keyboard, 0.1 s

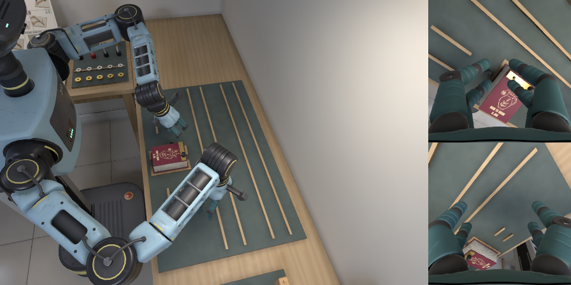R 40 780 343, 0 100 0, -53 0 -85, 93, tips 19 -55 131, 19 55 131, -19 55 131, -19 -55 131. L -99 799 618, 28 95 16, 76 -11 -64, 25, tips 19 21 131, 19 -21 131, -19 -20 131, -19 21 131. Base. Camera 1711, 4 82 58, 100 -5 0

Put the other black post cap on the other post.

R> x1 L> a3 f1 w2 q4 j1
